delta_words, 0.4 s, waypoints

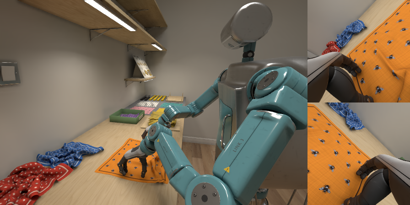R -7 424 808, -2 100 1, -95 -2 31, 62, tips 15 8 125, 21 86 126, 4 85 125. L -77 425 554, -2 100 1, 97 3 -25, 62, tips 14 -8 124, 21 -85 126, 4 -85 125. Base. Camera 1220, 0 22 98, 100 -1 0

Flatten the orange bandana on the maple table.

R down 3 tipaway 0 close 4t501502500i500499500m500498500 L down 3 tipaway 0 close 5t501495500i500503500m500502500 B500500500
